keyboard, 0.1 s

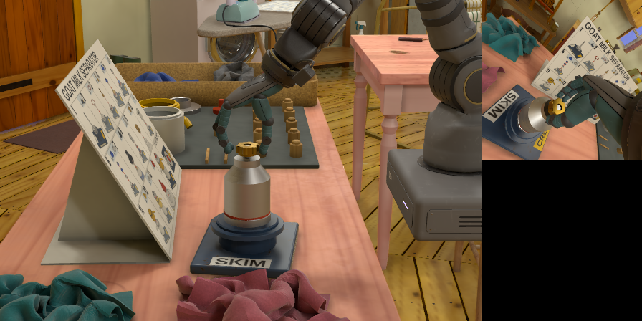R 6 350 1154, 1 100 0, -98 1 21, 40, tips 13 13 105, 17 65 106, 3 66 105. Base. Camera 1343, 0 31 95, 100 0 0

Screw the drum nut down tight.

> d1 q11 x1
